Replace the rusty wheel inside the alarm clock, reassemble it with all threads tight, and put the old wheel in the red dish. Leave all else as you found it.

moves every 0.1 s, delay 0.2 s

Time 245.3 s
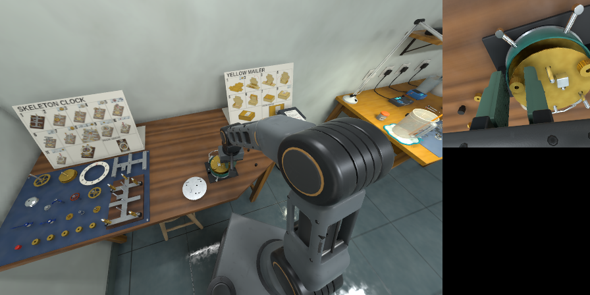C552 R514650339500600500404500471020e540546278 E517552

R501500500501438499500
R500500500501438499500
R499499500500437500500
R500499500500437500500
R500500500500437500500
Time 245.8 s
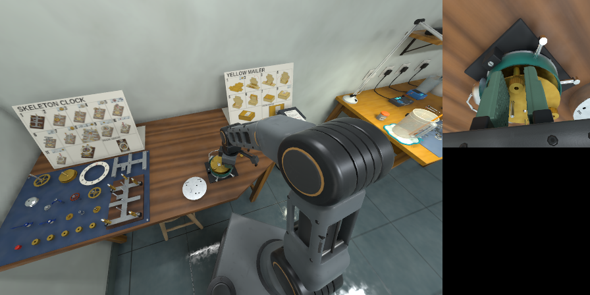C552 R515650339500600500484500401020e540546278 E517552

R500500500500437500500
R500500500500438500500
R501500500501438500500
R500500500501437500500
R500500500500441499500
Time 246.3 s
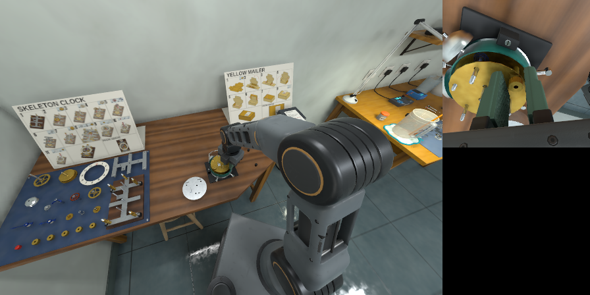C552 R514650339500600500582500443020e540546278 E517552

R500500500500462499500
hold
R500500500500498501500
hold
hold
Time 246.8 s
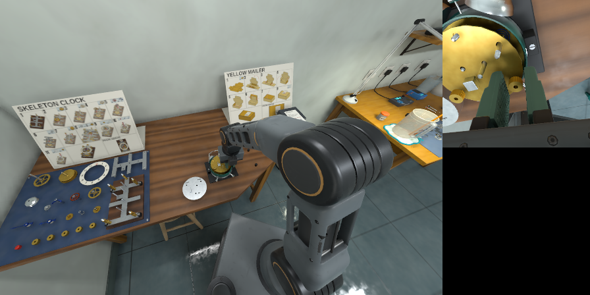C552 R514650339501600500598499519020e540546278 E517552

hold
R500501500500500500480
hold
hold
hold
hold
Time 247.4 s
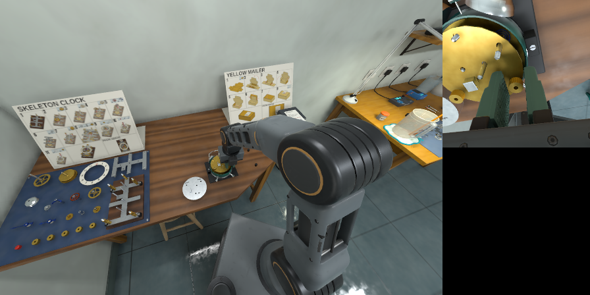C552 R514651339500600500598500518020e540547278 E517552

hold
R501500500500504500500
R501500500500525500500
R501500500500548500500
R501499500500560500500
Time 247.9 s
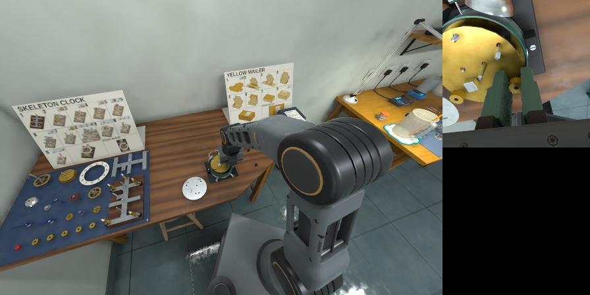C552 R514651339500600500599500517014e540547278 E517552

R501499500500563500500
R501499500500563500500
R501499500499563500500
R501499500499563501500
R501499500500563500500
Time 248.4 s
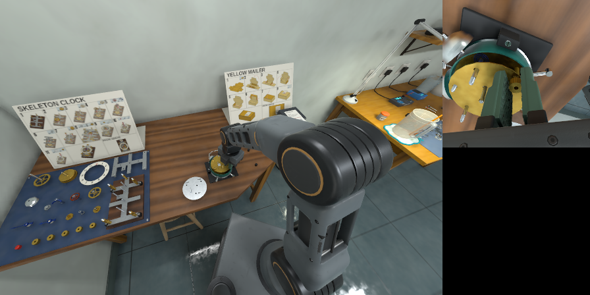C552 R514651339500600500568500426014e540546278 E517552

R501499500500563500500
R501499500500563500500
R501499500500563500500
R501499500500563500500
R501499500500563501500
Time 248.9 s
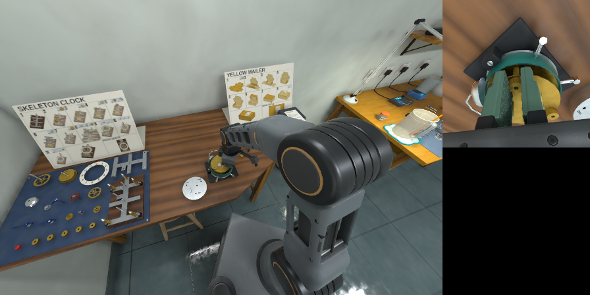C552 R514651339500600500463500407014e540547278 E517552

R501499500500563501500
R501499500500563501500
R501499499499563500500
R501499499499563501500
R501499499500562501500
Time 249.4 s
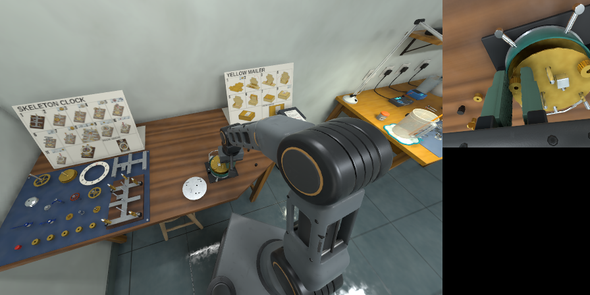C552 R514651339500600500400500494014e540546278 E517552

R501499500500563500500
R501499500500563500500
R501499500500563500500
R501499500500563501500
R501499500500563501500
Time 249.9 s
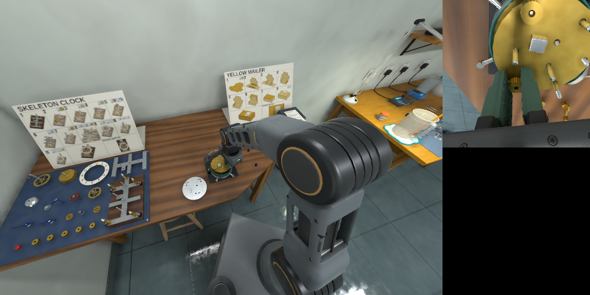C552 R514651339500600500451500587014e540547278 E517552

R501499500500562500500
R501499500500562500500
R501499500500559500510
R501499500500538500506
R501499500500515500500
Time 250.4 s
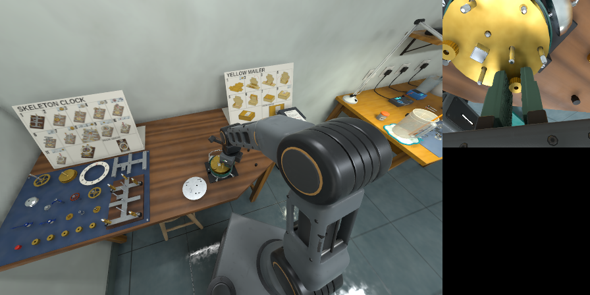C552 R515651339500600500548500588014e540547278 E517552

hold
R500500500500496500500
R500500500500475500500
R500500500500452500500
R500500500500440500500
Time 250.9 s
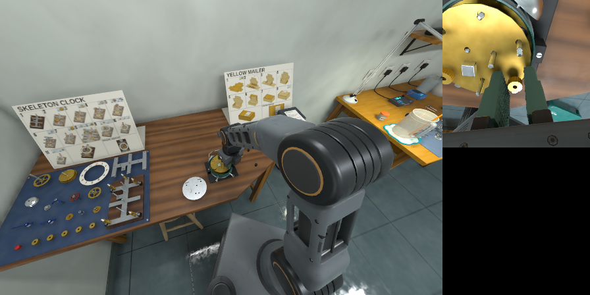C552 R515650339500600500581500559020e540546278 E517552

R500500500500437500500
R500500500500437500500
R500500500500437500500
R500500500500437500500
R500500500500437500500
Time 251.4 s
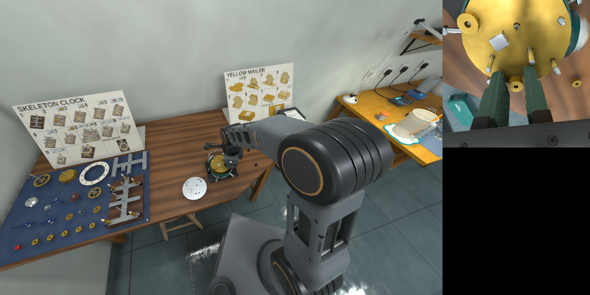C552 R515650339500600500494500600020e540546278 E517552

R500500500501438500500
R500499500501438500500
R500499500500437499500
R500500500500437499500
R500501500500437500500
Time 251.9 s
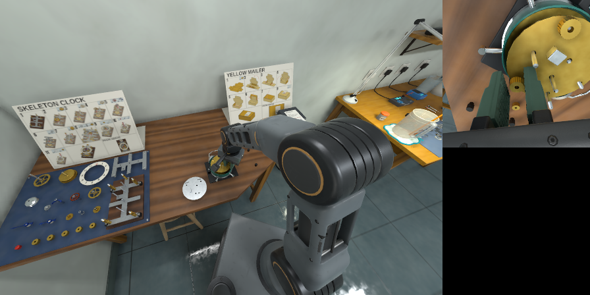C552 R515651339500600500412500548020e540546278 E517552

R500500500500437500500
R500500500500437500500
R500500500500438500500
R500500500501438500500
R500499500501437500500
